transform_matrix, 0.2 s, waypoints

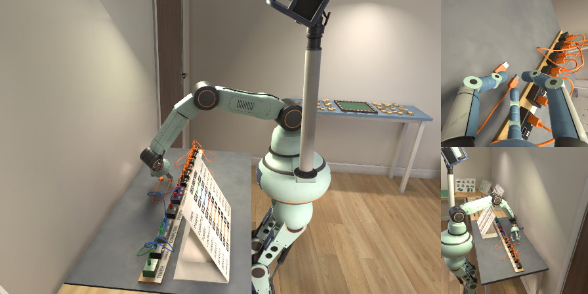R 551 -29 50, -3 -73 -69, -91 -27 32, 30, tips 0 -23 147, 19 12 147, -20 12 147. Base. Camera 188 1374 843, 6 -91 -41, -100 -8 4
matrix: 0.418 -0.908 -0.031 0.551 -0.632 -0.266 -0.727 -0.029 0.652 0.324 -0.685 0.050; gripper: 0.030; thumb: 0.000 -0.023 0.147; index: 0.019 0.012 0.147; middle: -0.020 0.012 0.147
base: 0.000 0.000 0.000

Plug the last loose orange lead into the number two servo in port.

matrix: 0.418 -0.908 -0.031 0.533 -0.632 -0.266 -0.727 -0.035 0.652 0.324 -0.685 0.042; index: 0.019 0.011 0.147
